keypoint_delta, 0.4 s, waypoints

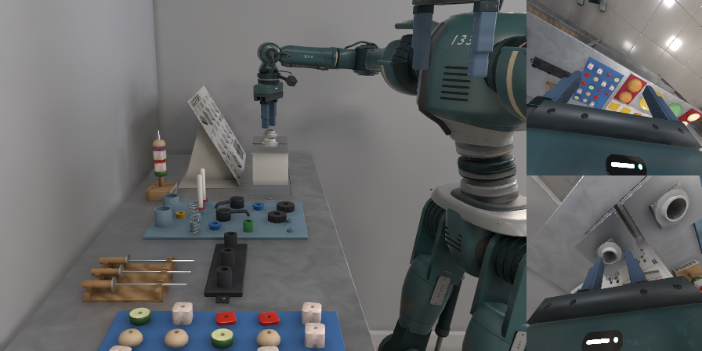R 16 284 1592, 0 100 0, -43 0 -90, 38. L 234 46 685, 0 100 0, 28 0 -96, 110. Base. Camera 1341, 0 27 96, 100 0 0

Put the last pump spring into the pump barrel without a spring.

R442500356500499500500499500 L500500500 B500500500
